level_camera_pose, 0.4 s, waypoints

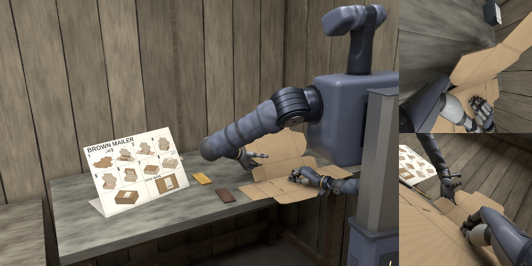R 407 714 1489, -58 58 57, -43 -82 39, 0, tips 14 52 120, 21 57 126, 4 54 126, -13 50 122, -28 49 110. L 284 625 1524, 97 15 -21, -4 -70 -71, 96, tips 15 12 123, 21 -106 124, 4 -107 125, -12 -105 123, -27 -102 103. Base. Camera 1522, -1 30 96, 100 4 0
R602678622442558557457418539000t500500500i500500500m500500500r500500500l500500500 L571656631597515479496430429096t500500500i500500500m500500500r500500500l500500500 B500500500

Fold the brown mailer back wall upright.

R602683622442561555456420542001t501496502i500491497m501493498r501497499l500501500 L571657626590521462478445419096i500498499m500501500r501505501l500498499
